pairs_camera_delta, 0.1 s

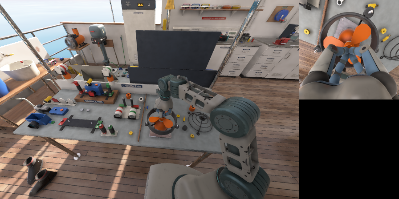R 87 101 683, 0 70 71, 92 28 -28, 5, tips 0 -12 157, 12 0 157, 0 11 156, -11 0 156. Base. Head 9 45. Camera 736, 0 -71 -71

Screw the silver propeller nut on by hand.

position x=-1 y=+3 z=+2 rotation rx=-0.5 ry=+2.5 rz=+2.5 grip=-5 thumb thumb_x=+0 thumb_y=+1 thumb_z=-1 index index_x=-5 index_y=+0 index_z=-2 middle middle_x=+0 middle_y=-5 middle_z=-2 ring ring_x=+3 ring_y=+0 ring_z=-1 | base forward=+0 left=+0 turn_left=+0.0
